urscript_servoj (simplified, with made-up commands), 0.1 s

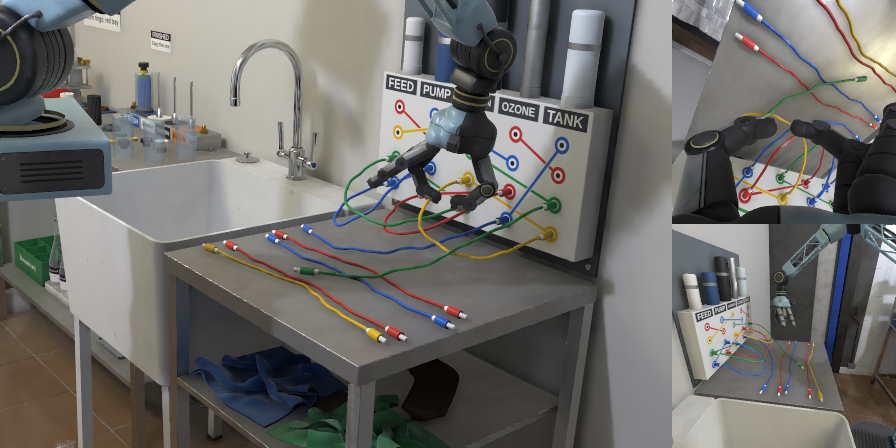R joints 32 48 32 94 -20 50 -130, 750 -78 1019, -7 16 -98, -71 68 16, 16, tips 0 -21 158, 30 125 157, 0 18 160, -30 125 157. Torso joints 632. Base. Camera -33 -1335 1436, 40 87 -30, 91 -40 5
servoj([0.5585, 0.8445, 0.5668, 1.6382, -0.3440, 0.8707, -2.2730])
rq_move(229)
set_thumb([0.000, -0.021, 0.158])
set_index([0.030, 0.125, 0.157])
set_middle([0.000, 0.018, 0.160])
set_ring([-0.030, 0.125, 0.157])
set_torso([0.632])
set_base([0.000, 0.000, 0.0000])

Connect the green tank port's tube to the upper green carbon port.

servoj([0.5627, 0.8413, 0.6340, 1.7524, -0.4895, 0.8462, -2.4207])
set_thumb([0.000, -0.022, 0.158])
set_index([0.030, 0.125, 0.156])
set_base([0.000, 0.000, -0.0001])
